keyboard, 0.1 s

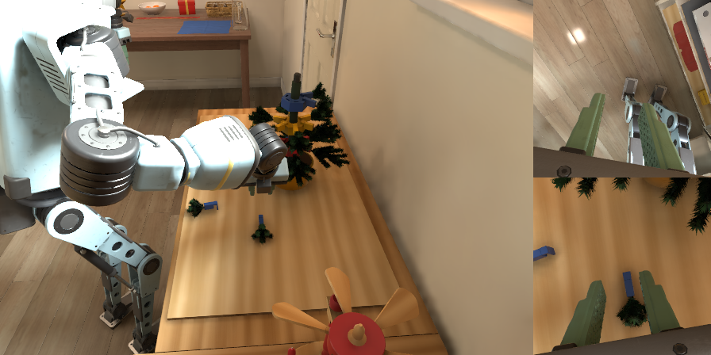R -12 562 684, -4 89 44, 100 0 10, 34. L -536 455 1310, 0 100 0, 80 0 -59, 34. Base. Camera 700, 0 61 79, 100 0 0

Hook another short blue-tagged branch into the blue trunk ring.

R> f16 s1 e1
